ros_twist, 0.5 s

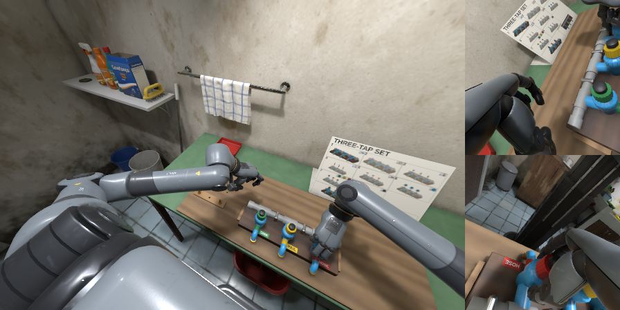R 416 -145 108, 1 1 -100, -97 23 -1, 41, tips 17 17 124, 26 76 125, 6 74 124, -14 43 56. L 465 163 179, 1 0 -100, -81 58 -1, 22, tips 17 -20 108, 26 -73 109, 6 -44 75, -13 -40 66. Base. Camera 122 41 701, 63 35 -70, 48 -88 0

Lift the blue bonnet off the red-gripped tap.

right_twist: {linear: {x: 0.003, y: -0.004, z: 0.001}, angular: {x: 0.02, y: 0.01, z: -2.02}}
right_gripper: {position: 0.048}
right_thumb: {thumb_x: 0.000, thumb_y: -0.006, thumb_z: 0.000}
right_index: {index_x: 0.000, index_y: 0.005, index_z: 0.000}
right_middle: {middle_x: 0.000, middle_y: 0.005, middle_z: 0.000}
right_ring: {ring_x: 0.000, ring_y: -0.002, ring_z: 0.011}
left_twist: {linear: {x: 0.000, y: 0.000, z: 0.000}, angular: {x: 0.00, y: 0.00, z: 0.00}}
left_gripper: {position: 0.022}
left_thumb: {thumb_x: 0.000, thumb_y: 0.000, thumb_z: 0.000}
left_index: {index_x: 0.000, index_y: 0.000, index_z: 0.000}
left_middle: {middle_x: 0.000, middle_y: 0.000, middle_z: 0.000}
left_ring: {ring_x: 0.000, ring_y: 0.000, ring_z: 0.000}
cmd_vel: {linear: {x: 0.000, y: 0.000}, angular: {z: 0.000}}
